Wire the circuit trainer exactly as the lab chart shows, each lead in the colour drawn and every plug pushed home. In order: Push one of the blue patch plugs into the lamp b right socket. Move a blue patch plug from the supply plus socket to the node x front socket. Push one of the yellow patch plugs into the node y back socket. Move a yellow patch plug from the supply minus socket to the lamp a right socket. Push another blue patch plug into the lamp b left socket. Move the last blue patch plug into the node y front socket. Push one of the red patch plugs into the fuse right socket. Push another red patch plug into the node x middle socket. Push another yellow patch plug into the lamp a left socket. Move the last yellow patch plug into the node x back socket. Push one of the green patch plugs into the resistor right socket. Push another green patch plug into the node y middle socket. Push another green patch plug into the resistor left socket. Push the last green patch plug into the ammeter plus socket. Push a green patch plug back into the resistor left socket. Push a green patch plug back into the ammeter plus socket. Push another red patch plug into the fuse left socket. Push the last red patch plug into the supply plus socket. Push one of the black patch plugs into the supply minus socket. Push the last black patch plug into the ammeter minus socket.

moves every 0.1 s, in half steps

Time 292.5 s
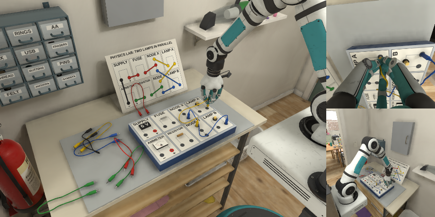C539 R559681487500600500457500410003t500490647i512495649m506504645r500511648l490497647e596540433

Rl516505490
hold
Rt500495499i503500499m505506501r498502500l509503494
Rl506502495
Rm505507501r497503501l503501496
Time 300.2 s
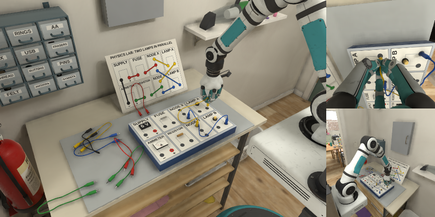C539 R558679486501600503457504410002t500491646i508498646m503508646r491505646l491495647e596538431

R502500501t500503499i498500499m501497500r506500499l503504498
R505500503t500506498i496500498m502494499r511501497l506507497
R502502501t500508496i495499497m502492498r514500495l508510495
R502502499t500511495i491500495m500489496r516497493l510510494
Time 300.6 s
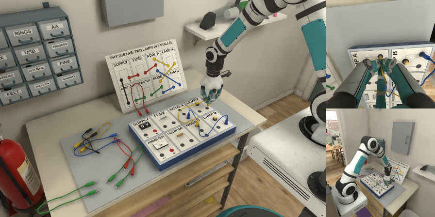C539 R558680487501600503457504410003t500492647i509497647m507508648r497509647l492499647e596539432

R500502500t500512493i488502493m496487493r513492491l513508492
R501502498t500512492i485504491m490487490r508486490l513504491
R501502498
R501502498t500499499i495505497m485502495r490491499l500488501
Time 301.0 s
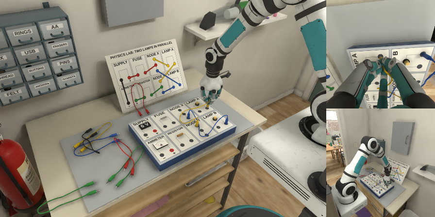C539 R558681486501600504457504410004t500494646i509495647m512503647r504511645l495505644e595539432

R500502500i496505497m484500494l497486502
R502502499i496504498m483498492r491491499l496485502
R504504499t500505498i494505496m482496491r493488497l501487499
R504502501t500510496i492505495m486494492r498488496l505495498
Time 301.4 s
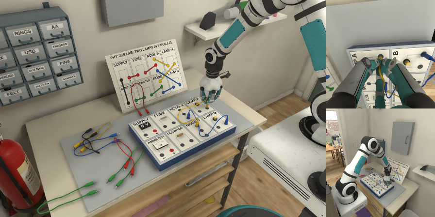C539 R558681486501600504457504410003t500489647i508498646m500507644r490505647l489490647e595539432

R504502501t500514493m492493494r504489494l505504498
R504502501
Rt500504498i502496502m512497504r513505499l505508498
Rt500505496m515499505r514503497
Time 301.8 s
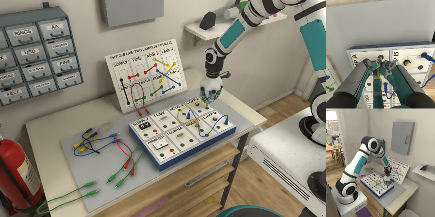C539 R558681487501600504457504410005t500492647i504502644m496508643r486501647l489490648e595539433

Rt500507495i502496502m516501506r513504498
Rt500510493i499496500m515498503r514502496
Rt500510494i496497498m510493500r516499494
Rt500505498i492498496m498494497r517495492
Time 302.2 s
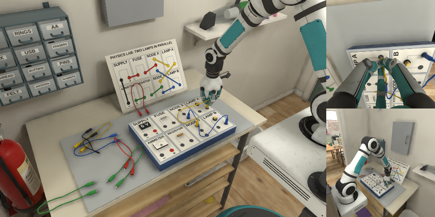C539 R558681487501600504457504410005t500496644i510496648m515507649r497510647l488496648e595540433

hold
hold
Rt500497502i491505495r493492499
R502504501i487508492r492489498
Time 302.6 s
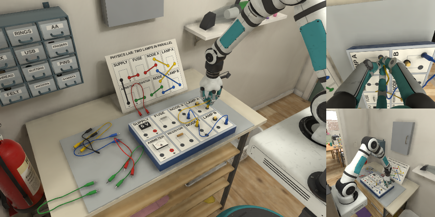C539 R558681487501600504457504410004t500496644i511494648m516505649r500510646l488497648e595540433

R502510501t500498501i487511491r493488497
R502514499t500498501i487512490r495487495
R504516499i491506495r500494497
R504514499i495503497r503499499
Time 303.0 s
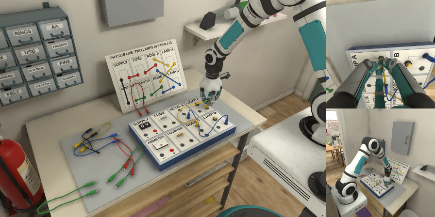C539 R558683487501600504457504410003t500495645i510497647m513507648r492503646l487493649e594540434

R502498499t500499500i496502498r504501499
Rl507505496
Ri495503497r505501499
Rr503500499
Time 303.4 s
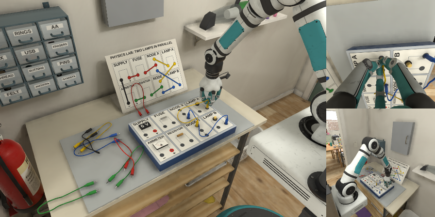C539 R558683487501600503457504410004t500494645i511495648m514507649r494505646l487494649e594540433

hold
Ri494503497
Ri495503497
R502506499
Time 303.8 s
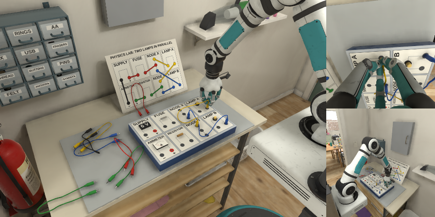C539 R558683487501600503457504410004t500494645i511495648m514507649r494506646l488495649e594540433

R502512499i495503497
R504516499r504499499
R504520499r506499499
R504522499r509499498
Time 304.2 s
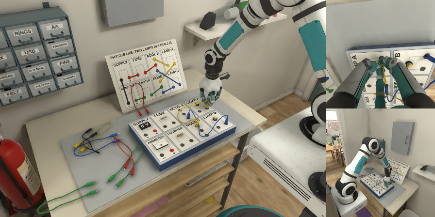C539 R558683487501600504457504410004t500494645i512495648m515507649r494505646l488494649e594541434

R503522497i492505496r511499498
R503522497t500500501i490506495r512499497
R503520497r514499496
R505522495
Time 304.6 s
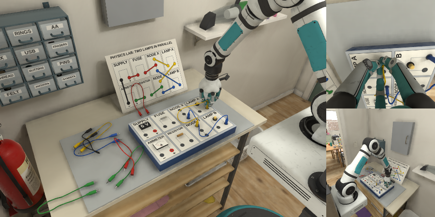C539 R557685488501600504457504410004t500494646i511494648m516505648r495505646l488494649e593542435

R505524495r501500499
R506526492r502501498
R509528493r502503499
R509526495t500500499r505502498
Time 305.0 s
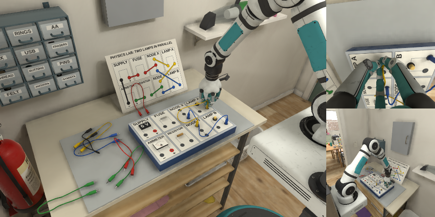C539 R558685488501600504457504410004t500494645i511494648m516505648r494506645l487495649e593542435

R507526496t500499500r508501498
R507528494t500498501r510500499
R506528492t500497502r512499498
Rt500500501r504497500
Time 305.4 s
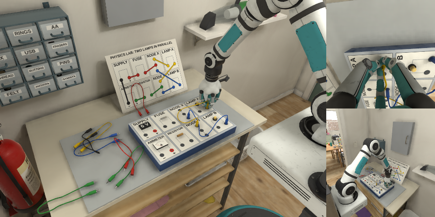C539 R558688488501600504457504410007t500493645i511494649m516506649r494508647l488495648e593543436

R504514493t500501501r506494498
Rr508492496
Rt500501500r511491493
Rr513490490
Rt500502498r513492491
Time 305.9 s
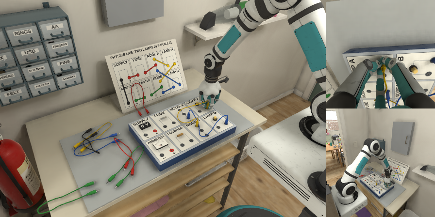C539 R558688488501600504457504410006t500493646i511494649m517506649r494507648l488495649e592544436

Rt500490499i508500501m502503500r500507500l492499500
Rm503504501r498509501
Rt500489499i509500500m503505501l492499500
Rt500490501i509500500m504506502r497508501l497499499
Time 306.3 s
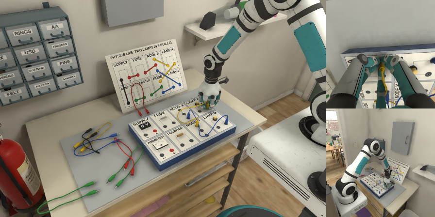C539 R558689488501600504457504410018t500483645i517493648m517507648r492514648l481494648e592544437

Rt500495501i508500500m505507503r495504501
Rt500499502i502501498m506508504r492503502
Ri499501498m505506504r490500503l500500499
Rm504504504r489497503
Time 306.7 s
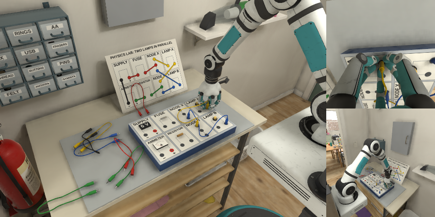C539 R558689487501600503457504410022t500480647i520493647m517508648r488515649l481494647e592544437

Rt500501500m504503503r492494501
Rr493493501
Rm506504503
Rm501501500r504503500
Rr507507499
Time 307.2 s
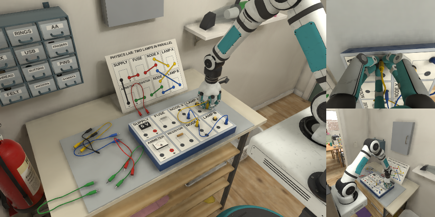C539 R558689487501600503457503410021t500481647i520493647m517507649r486510649l481494647e592544437

R504496499m501503499r508511499
R504490499m501503500r508512499
R504484499m499504500r500503500
R504480499t500499500m497505499r496498499
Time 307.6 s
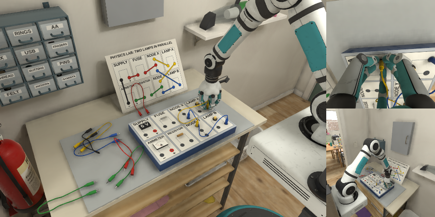C539 R558687487501600503457504410025t500481647i520493646m518510649r495521648l481494647e593543436

R504484499m495505499r494496499
Rm496504499
Rm498503499
Rm499502499
